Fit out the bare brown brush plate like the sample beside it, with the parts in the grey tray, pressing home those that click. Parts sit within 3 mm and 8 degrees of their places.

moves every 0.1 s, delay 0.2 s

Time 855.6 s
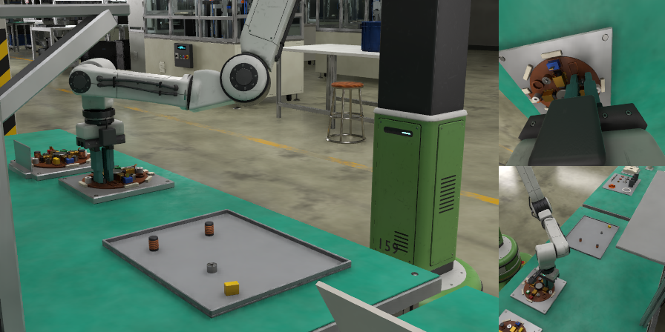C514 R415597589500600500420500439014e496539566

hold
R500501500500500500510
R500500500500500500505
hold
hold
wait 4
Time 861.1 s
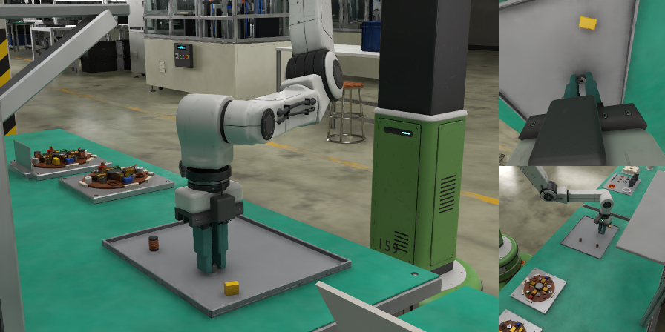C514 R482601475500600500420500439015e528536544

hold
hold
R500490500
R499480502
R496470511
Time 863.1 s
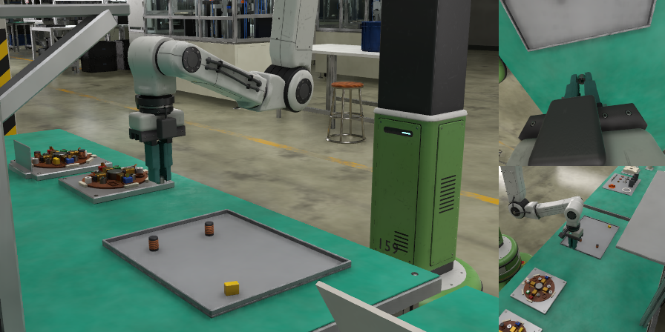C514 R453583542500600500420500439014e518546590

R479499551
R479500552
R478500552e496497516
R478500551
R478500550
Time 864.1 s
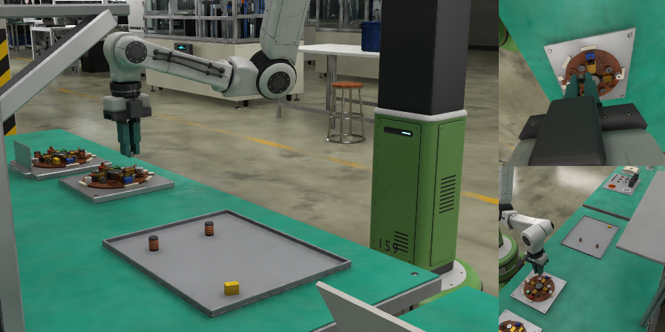C514 R429584598501600500420501439014e511541614

R491515521
R497514507
R500508501
hold
hold
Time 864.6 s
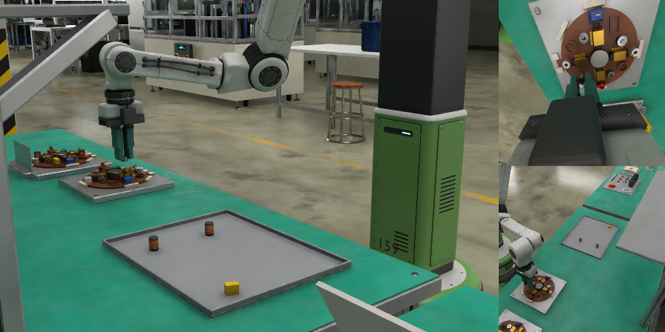C514 R424590611500600500420500439014e507537621

hold
hold
hold
R501500499
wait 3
R500501500
R500503500
R501505500
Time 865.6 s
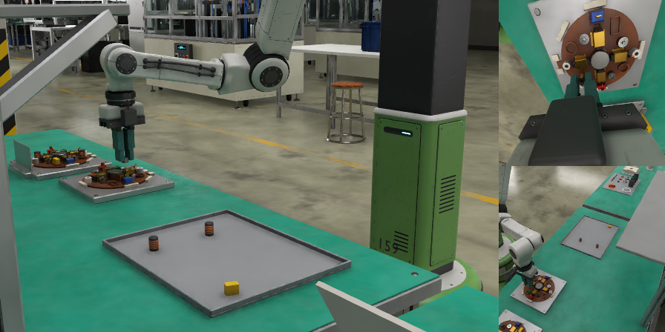C514 R424590611500600500420500439014e508537621

R501505500
R500505501
R500505501
R500506500
R500506500
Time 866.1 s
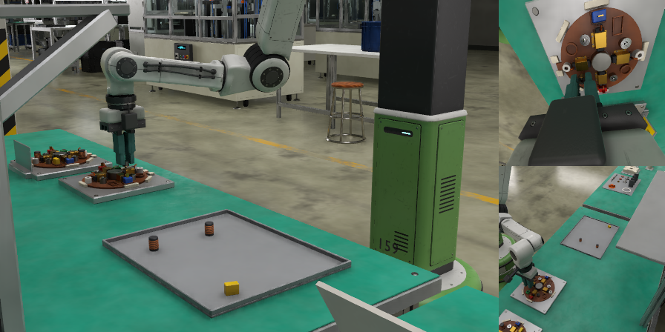C514 R424593611500600500420500439014e508537621

R500505500
R500505500
R501505500
R501505500
R500503500
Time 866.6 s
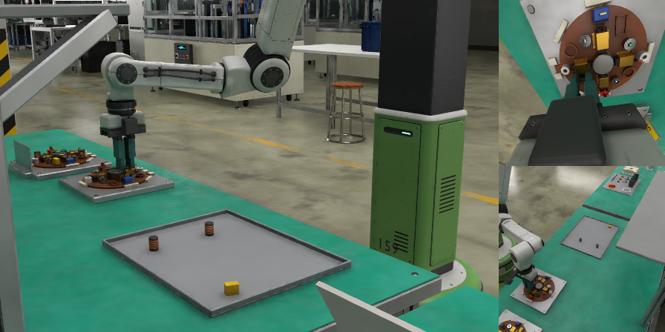C514 R424596611500600500420500439014e508537621

hold
hold
R500501500500500500510
R500501500500500500505
hold
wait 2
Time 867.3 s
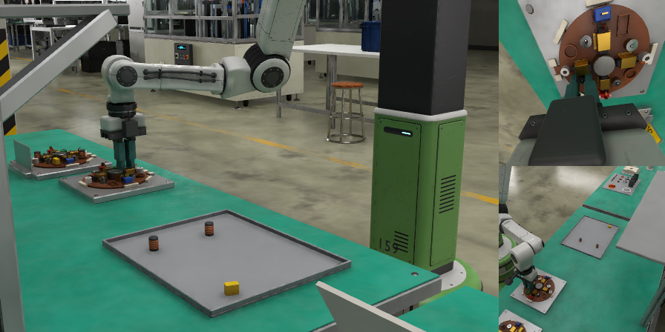C514 R424597611501600500420501439014e508538620

R500499499
hold
hold
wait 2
R500491501
R501481499500499500500e501500500
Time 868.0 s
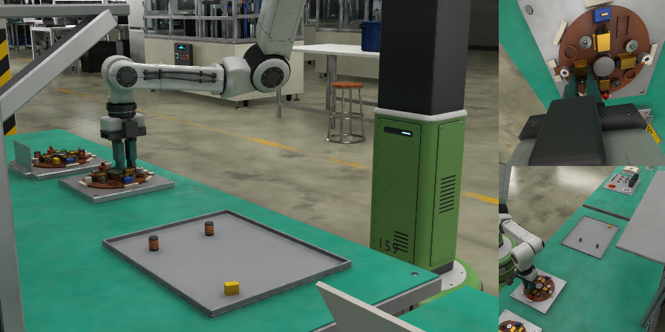C514 R424597611501600500420500439019e508538620

R505473489500497500500e503502496
R510470475500495500503
R515477463500492500500
R519488455500490500500
R521495451500489500500e510509481
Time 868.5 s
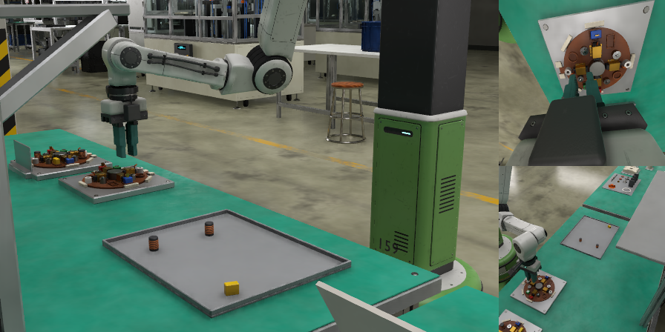C514 R427585603500600500424500435019e510538619

R522498450500489500503e509507482
R521500449500489499500e506505485
R521500450500489499500e503503488
R521500450500488500500e502503489
R521500450500488500500
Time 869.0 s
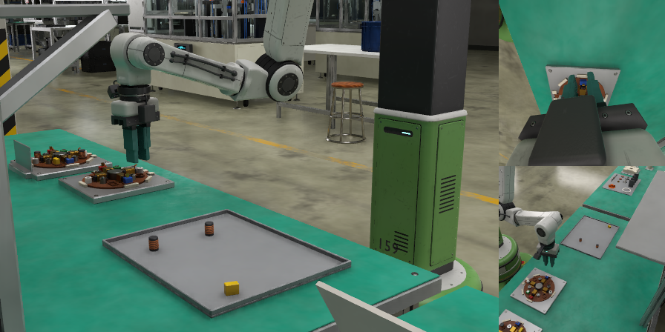C514 R438583577500600500439500421022e514542610

R522500449499489500500
R522500450499489500500
R521500451500489499500
R521500450500489499500
R521500449500489500500
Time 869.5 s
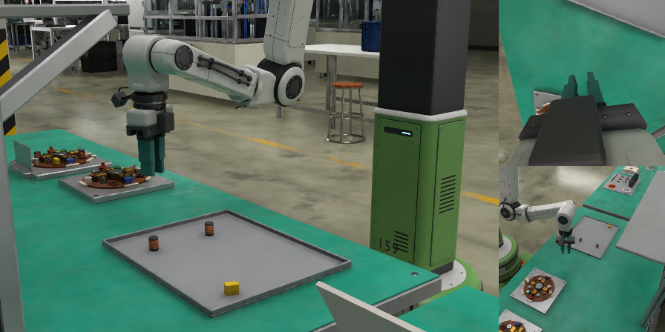C514 R450583549500600500458500409022e515544603

R521500450500489500500
R521500450500489500500
R521500450500489500500
R521500450500489500500
R521500450500489501500
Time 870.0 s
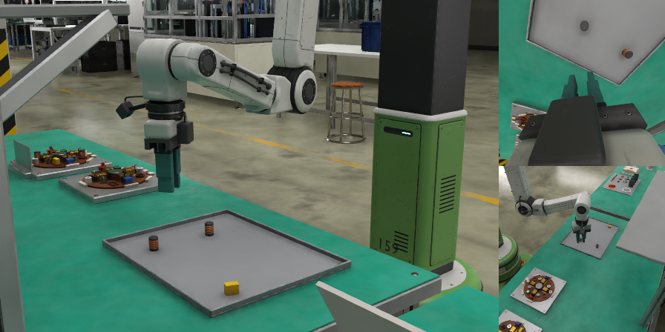C514 R462583522500600500477500403022e519546581

R521499450499489501500e517490458
R521499450499489500500
R521500450500488500500
R520500450500489500500
R521500450500489500500
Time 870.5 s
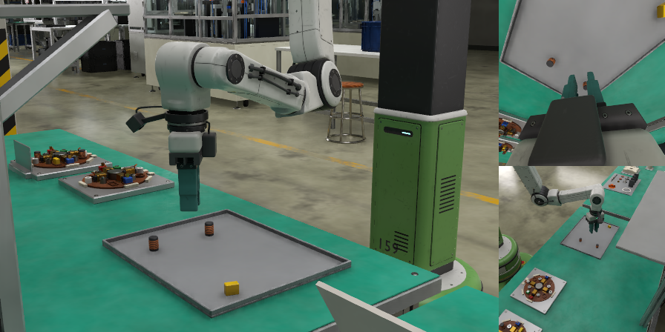C514 R473583494500600500499500400022e529541556

R522500450500489500500e507483466
R521502451499489500500e506481466
R521505452499489500500
R518512457499490501500
R514518465499492501500
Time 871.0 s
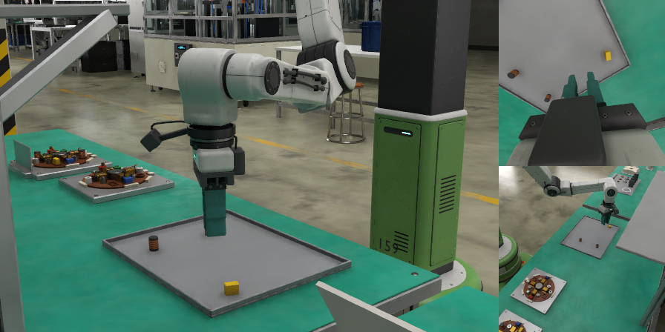C514 R485584467501600500520500402022e533532537

R509520480500496500500
R504517493
R501510499
R500503500499500500500
hold
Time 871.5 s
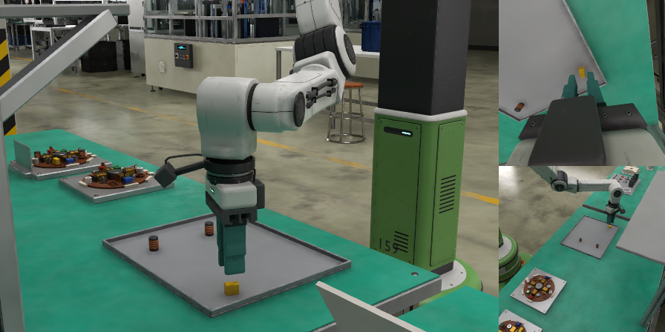C514 R490593454500600501529501404022e531525527

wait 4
R500500501
hold
hold
hold
R500504500
R500509500
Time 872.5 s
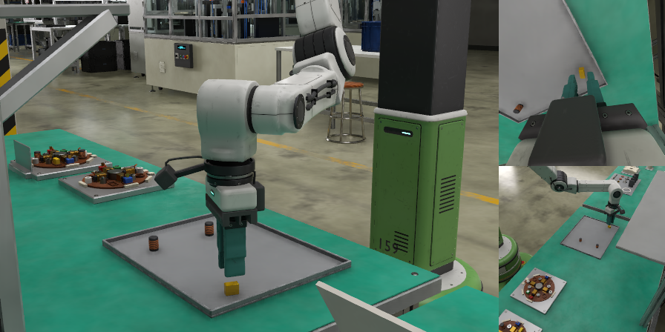C514 R490593455500600500529500404022e531525527

R500512500
R500513500
R500511500
R500508500
R500504500
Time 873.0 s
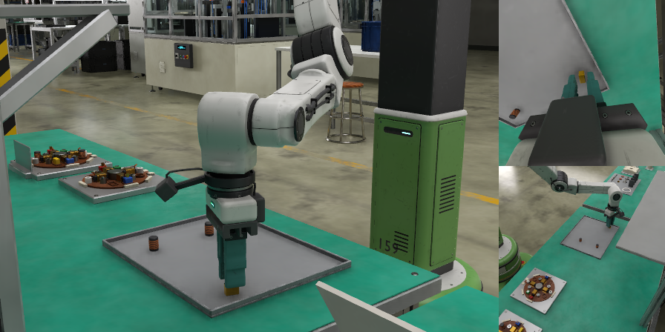C514 R490598455500600500529500404022e530525527

hold
hold
R500500500500500500478
hold
hold
R500499501
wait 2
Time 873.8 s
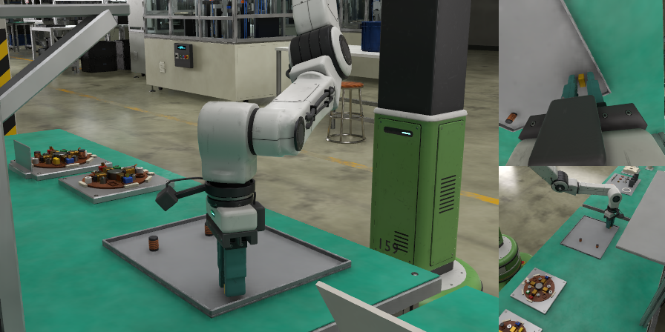C514 R490601454500600500529500404022e529525527

hold
hold
hold
hold
R500490500
R499480502500501500500
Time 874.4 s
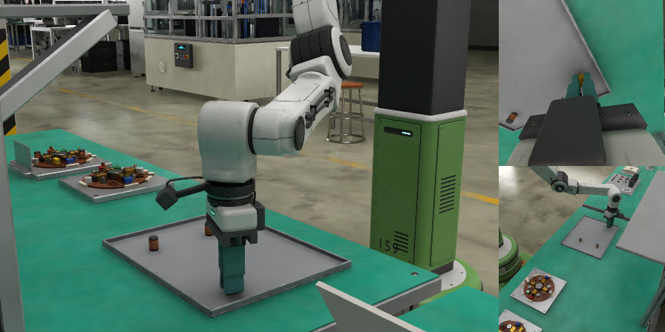C514 R490601455500600500529500404010e529525527

R495470510500503500500e509505507
R489466522500506500500e509509513
R482472535500509500500e505514520
R477482544501511499500
R475491549501513499500
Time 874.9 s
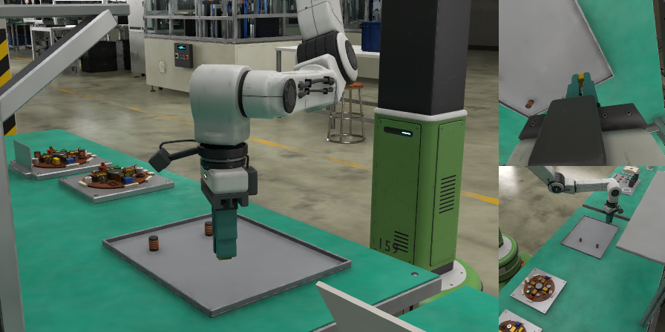C514 R487587461500600499523499403010e532527531

R475495550501513500500
R474498550500513500500
R474499550500513500500e494514528
R474500550501513500500e494512526
R474500549501514500500e491510526
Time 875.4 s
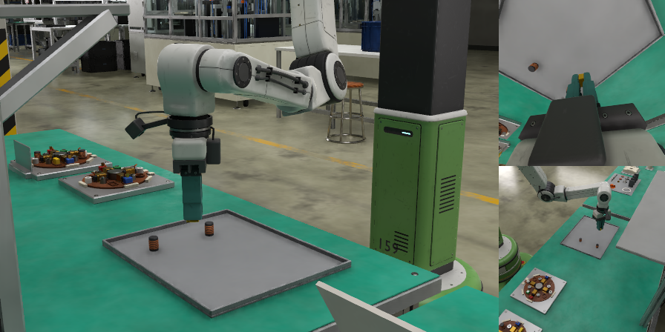C514 R473583487500600499499499400010e530537546

R474500549500514500500e490509528
R475500550500513500500e490508528
R475500550500513500500
R474500549500513500500
R474500550501513500500
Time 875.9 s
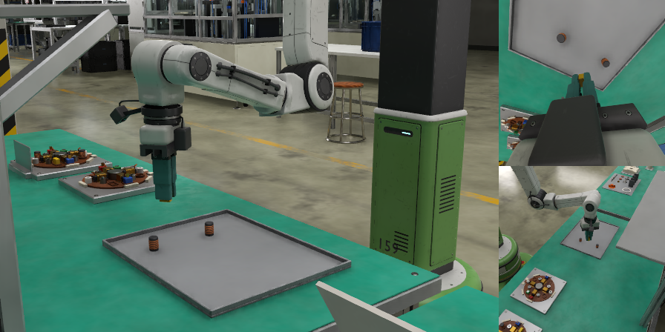C514 R459583514500600500474499403010e526543562

R474500549501513500500
R474500549500513500500
R474499550500513500500e495501503
R475499550500513500500e495499492
R475500549500513500500e492497484
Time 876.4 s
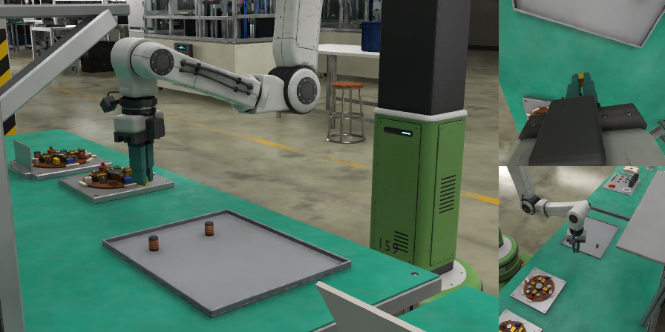C514 R445584541500600500451500413010e520545574

R474500549501513500500e487495481
R474500549501513501500e481494480
R474501549501513501500e476492481
R475503548500513500500
R478508542500511500500
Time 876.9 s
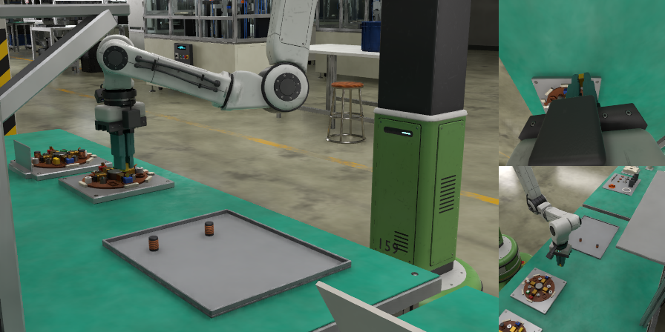C514 R431584568500600500431500428010e514543565

R482513534501509501500
R489515519501505501500
R496514506
R499508500
hold
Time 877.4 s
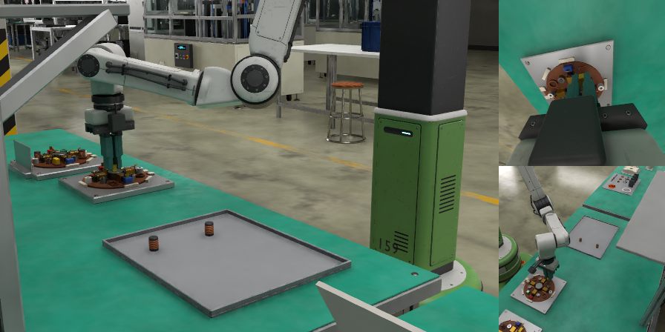C514 R422589586500600500420500440010e501539562

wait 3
R500500500
R500502500500501500500
R500505500
R500506500
R500505500
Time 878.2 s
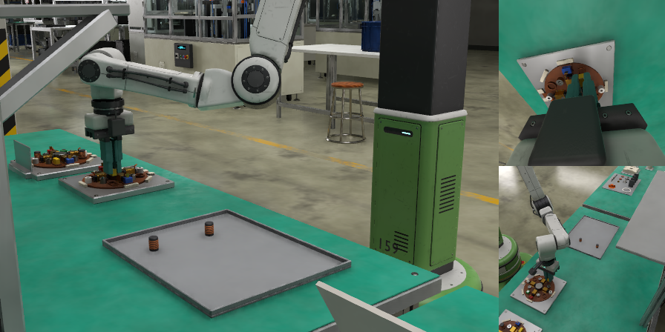C514 R421591586500600500420500440010e502540563

R500505500
R500505500
R500505500
R500505500e499499497
R500506500
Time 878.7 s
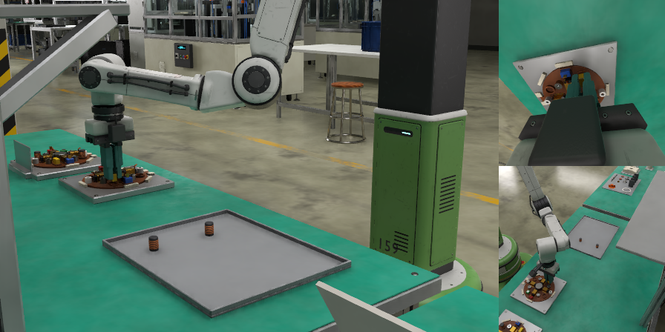C514 R421595586500600500420500440010e502540563

R500504500
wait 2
R500505500
R500508500
R500510500
R500512500
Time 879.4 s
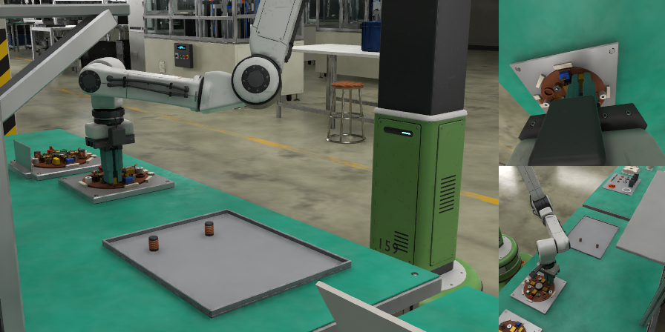C514 R421596586500600500420500440010e502540563

hold
hold
R500506500
R500502500500500500510
R500501500500500500504
hold
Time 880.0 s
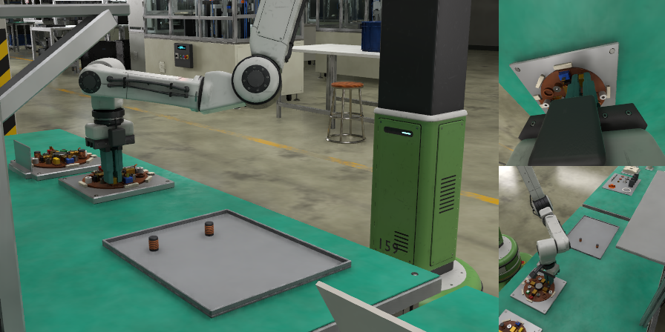C514 R421597586500600500420500440010e502540563

hold
hold
hold
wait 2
R500491500
R501482499
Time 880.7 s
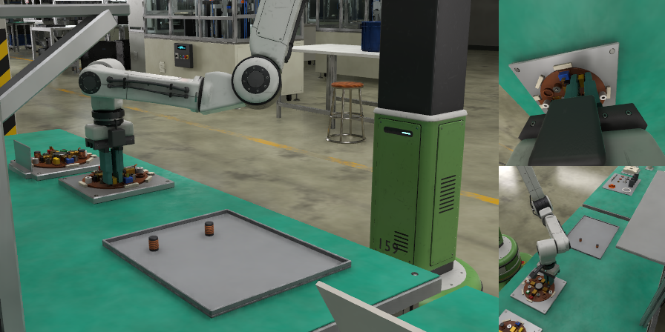C514 R421597586500600500420500440014e502540563

R507474491
R514471483500500500512e514503497
R522478473e524506501
R528488466e531510515
R526494469e529510524
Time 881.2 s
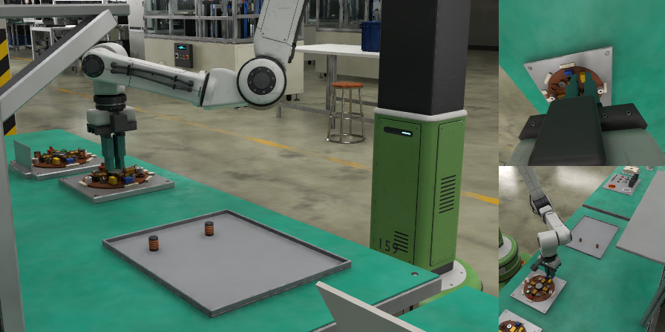C514 R424587582500600500420500440014e505540562

R521497474e520506521
R518499477e516502505
R520500475e519498481
R526500467e526494465
R532501461
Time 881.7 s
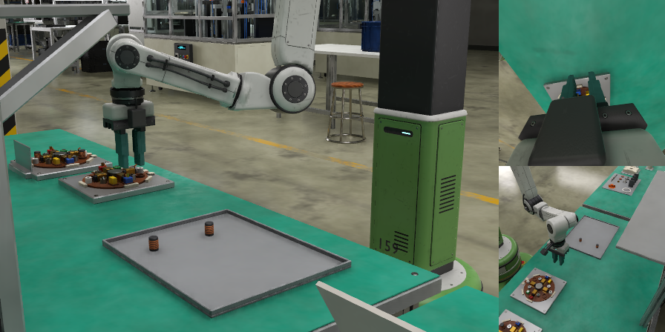C514 R437583567500600500420500440026e518544570

R533500460
R533500460
R533500460
R532500460
R532500460
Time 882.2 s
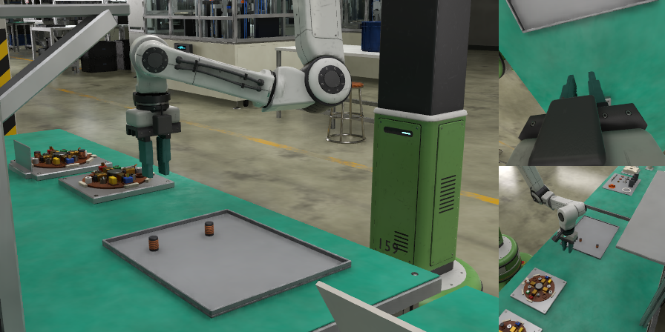C514 R453583546500600500420500440026e535540553

R532502460
R532504460
R530509463
R524516469
R517520478
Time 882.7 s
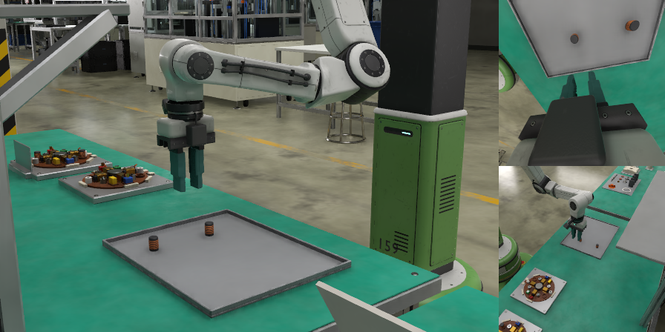C514 R471584525500600500420500440026e551533546

R509518489
R503512497
R500506500
hold
hold
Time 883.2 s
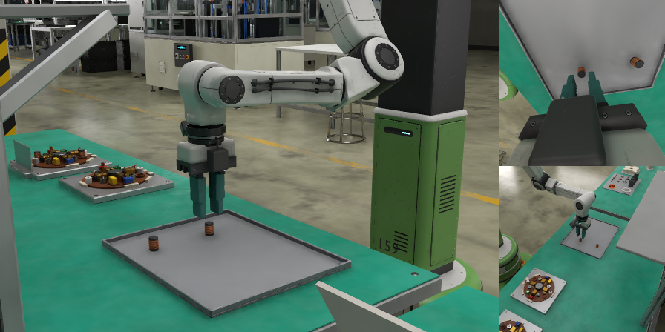C514 R479593515500600500420500440026e556532546

R501503500
R502507500
R501510500
R500510501
R500509501
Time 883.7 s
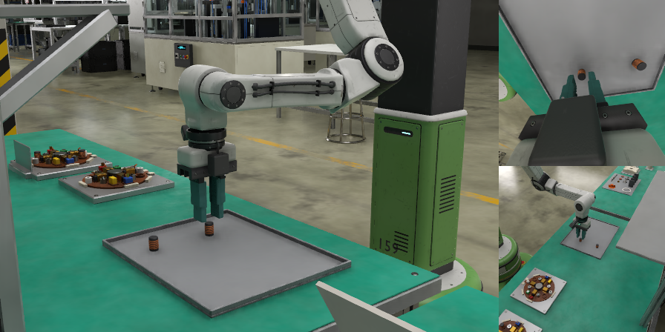C514 R479595514500600500420500440026e556532547

R501507500
R500504500
hold
hold
R500499500500500500474
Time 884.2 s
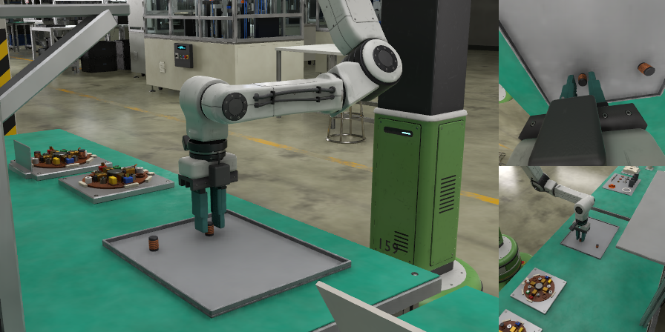C514 R479599515500600500420500440026e555532547

hold
hold
hold
hold
hold
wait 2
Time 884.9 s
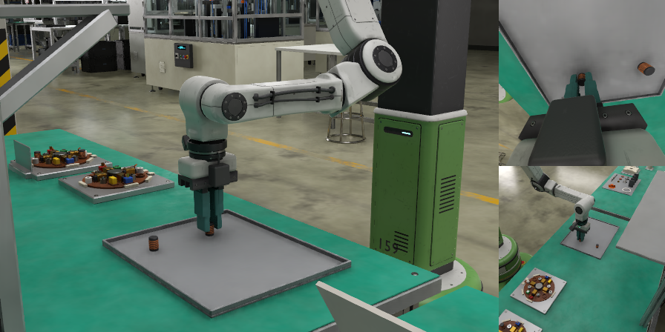C514 R479599515500600500420500440014e555532547

R500491500
R499481502e504496494
R495471511
R489467522
R482474534
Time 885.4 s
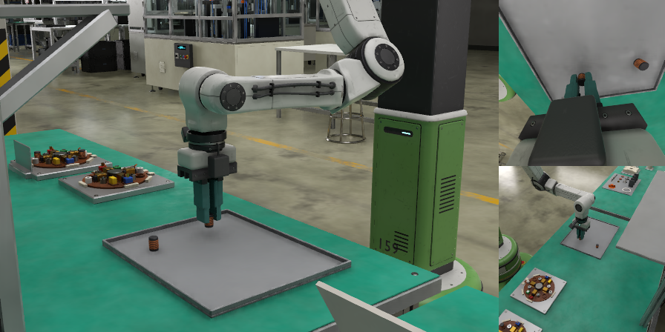C514 R479594515500600500420500440014e556532546

R478484543
R475491547
R475496548
R475499549500500500500
R475499549
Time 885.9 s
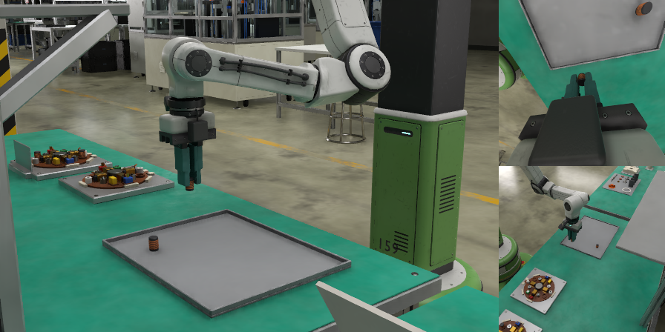C514 R468583536500600500420500440014e550535549

R475499549
R475500549
R474500549
R475499549
R475499548
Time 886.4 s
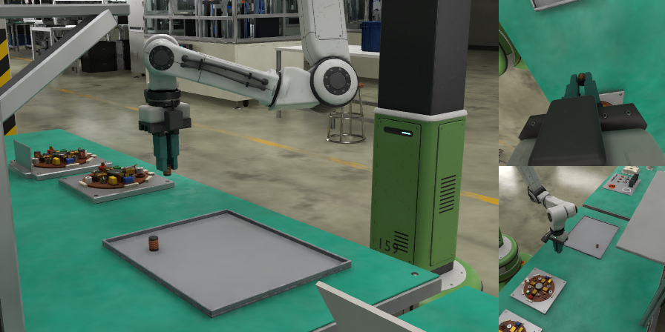C514 R454583563500600500420500440014e537541557

R475500548
R475500549
R476501547
R479505542
R482510534
